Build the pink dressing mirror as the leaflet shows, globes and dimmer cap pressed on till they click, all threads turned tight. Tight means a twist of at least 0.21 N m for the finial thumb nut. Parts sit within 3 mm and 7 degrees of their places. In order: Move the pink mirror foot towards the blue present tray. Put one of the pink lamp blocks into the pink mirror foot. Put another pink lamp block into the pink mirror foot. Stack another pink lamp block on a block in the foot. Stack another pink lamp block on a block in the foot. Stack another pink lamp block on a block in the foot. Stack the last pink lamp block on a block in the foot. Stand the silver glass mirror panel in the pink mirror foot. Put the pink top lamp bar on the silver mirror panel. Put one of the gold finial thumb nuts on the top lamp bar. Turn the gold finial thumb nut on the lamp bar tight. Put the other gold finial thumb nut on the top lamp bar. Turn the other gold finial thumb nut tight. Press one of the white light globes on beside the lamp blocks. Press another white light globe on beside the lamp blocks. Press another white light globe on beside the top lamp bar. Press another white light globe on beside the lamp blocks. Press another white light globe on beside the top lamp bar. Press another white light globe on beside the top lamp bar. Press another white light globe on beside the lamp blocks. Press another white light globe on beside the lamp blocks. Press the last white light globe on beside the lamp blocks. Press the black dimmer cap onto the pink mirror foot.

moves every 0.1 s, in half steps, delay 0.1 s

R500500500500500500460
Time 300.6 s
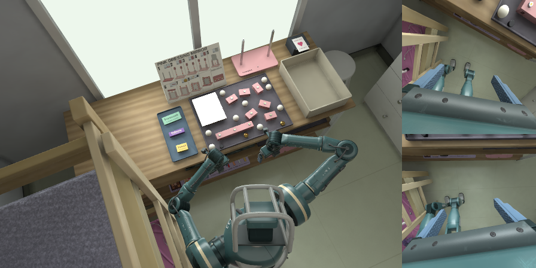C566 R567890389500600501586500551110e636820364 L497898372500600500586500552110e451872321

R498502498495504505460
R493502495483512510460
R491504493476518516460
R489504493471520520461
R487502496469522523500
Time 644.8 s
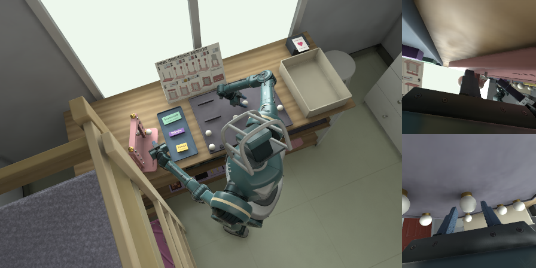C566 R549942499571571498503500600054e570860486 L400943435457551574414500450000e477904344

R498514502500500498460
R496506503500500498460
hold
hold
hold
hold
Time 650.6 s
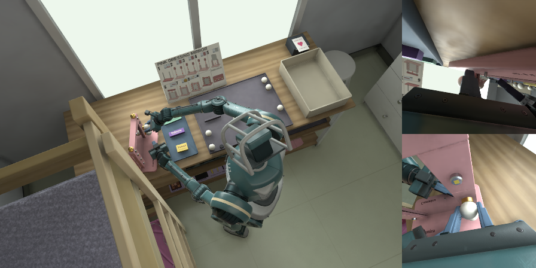C566 R392921451430571499499500600034e505873457 L400943435456551574414500450000e477904344

R488504502
R480504501
R476502499
R474500500
R474498500
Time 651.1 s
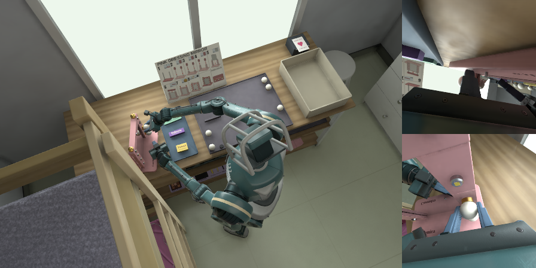C566 R392921451431572500499500600034e503872456 L401943435457551574414499450000e477904344

R474496500
hold
hold
R488504504
R501512508
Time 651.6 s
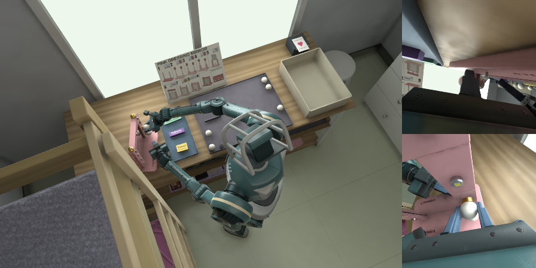C566 R392921451431573500499500600034e503872455 L400943435456551574414499450000e477904344

R505514507
hold
hold
R499510504
R496508503500500498514
R496506503
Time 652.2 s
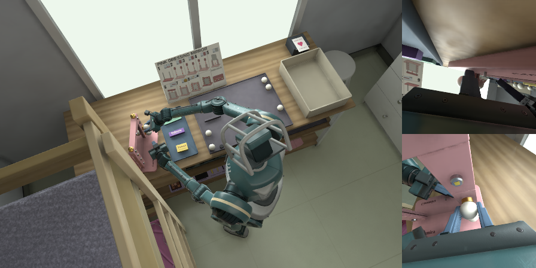C566 R392921451429571499499500600034e505873457 L400943435456551574414500450000e477904343

R496506503
hold
R498502502500500498500
R518482501
R543464502498502498500
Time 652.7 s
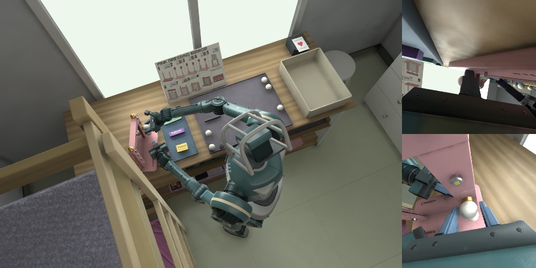C566 R392921451430571500499500600048e505873457 L400943435456551574414500450000e477904344

R570466496481514497500e563496562
R587478486463526495497e577506560
R596492480449538493500
R600504478438544491500
R602510475434548489500
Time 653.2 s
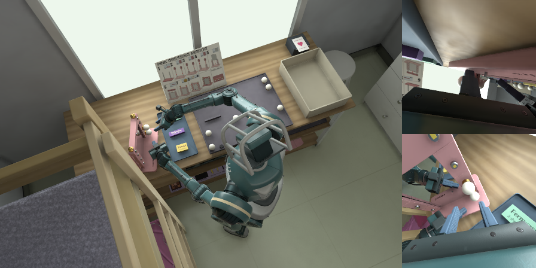C566 R412912448431572495517523596045e522874471 L400943435457551574414500450000e477904344

R602512475434550487500
R602514475433552483500
R601518473430552480500e589512516
R599522474430554478500
R599524474432554475500
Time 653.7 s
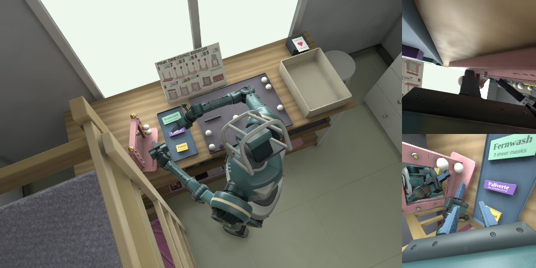C566 R441914441434573482559565548045e547881477 L400943435457551574414500450000e477904344

R599528474432554473500
R597530474431554471500
R595536472435554469500
R593538473437554467500
R591542471438552464500e573462502
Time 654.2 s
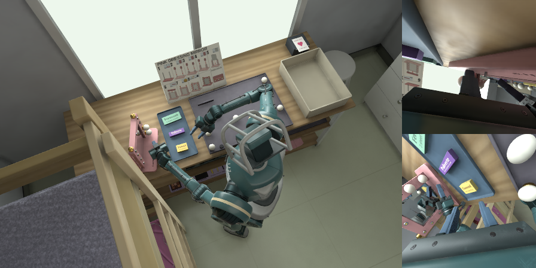C566 R469921433439573468579553471045e572879478 L400943435457551574414500450000e477904344

R589544471440550464500
R575540475449542467500
R558534482460534473500
R531520492478518485500
R508508499493506493500
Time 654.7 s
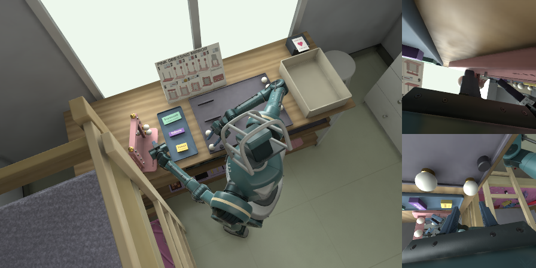C566 R492931426444571457564504423045e588870478 L400943435457551574414500450000e477904344

hold
hold
hold
hold
R496502501
R496500501
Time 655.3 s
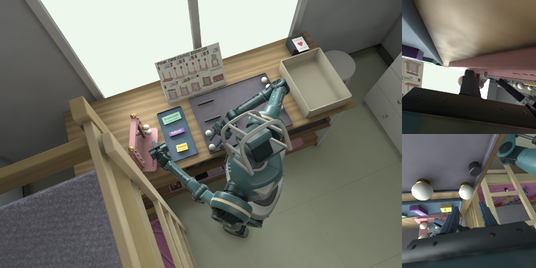C566 R493932426445571456562500422045e589869478 L400943435457551574414500450000e477904344

hold
hold
hold
R490524499
R483544496
R483546494498500500500
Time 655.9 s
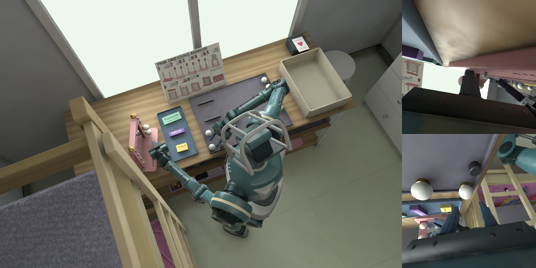C566 R493933425445571456562500422045e588871477 L400943435457551574414500450000e477904344

R487542494
R487540496500500500500
R490536497500500500460
R492524499500500500460
R496512501500500498460
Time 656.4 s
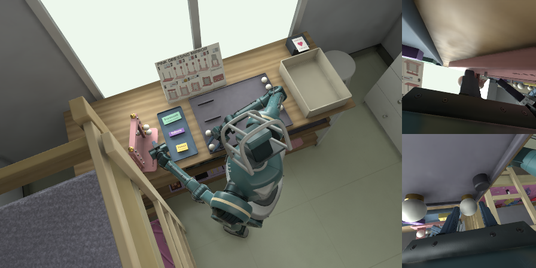C566 R490944423444570456562500422041e586880473 L400943435456551574414500450000e477904344

R496506503500500498500
hold
hold
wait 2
R496472503 L510536488
R494438503502498500500 L512508486
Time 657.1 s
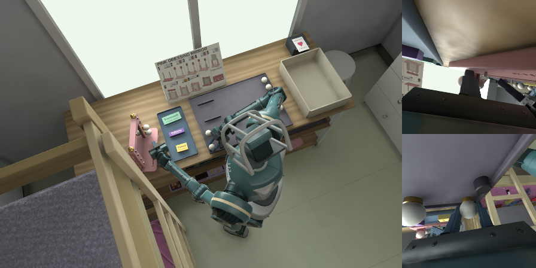C566 R490944423445570456562500422034e586881473 L400943435457551574414500450000e477904344

R478418503510490511500 L513474480e514512488
R456418502519480521500 L516438473492502499500e517518479
R428438492533468534500 L528414472486508514500e523518479
R406462481547458544500 L536412473474514528500e518514481
R398478468553456545500 L534406483459522540500e496502488
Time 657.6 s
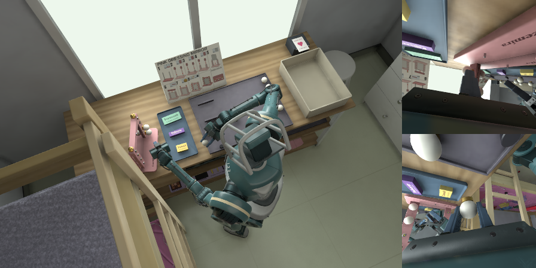C566 R477925422439568458573527438034e581879476 L406930429458558569412491454000e482908340

R401486458554458541500 L527404494449530550500e470488500
R402490453556458536500 L515400504443534555500e445468512
R402494453555458533500 L501398510437538555500e428450522
R402498453557458530500 L486400514431540554500e418432534
R403502455559456528500 L476406514427540553500e419416538
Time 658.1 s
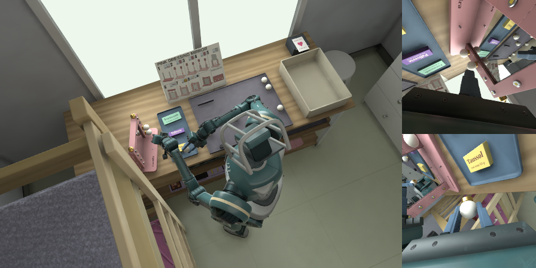C566 R453921412432564465571570490034e555894469 L411905428447566553420441494000e472903341

R402506462560456526500 L465410513424542549500e425404539
R400508468560456526500 L457418510422542546500e437398537
R398512476562454523500 L452428505419540542500e449396536
R395516485564452521500 L447436499419540540500
R394520497565452517500 L444448490416538534500
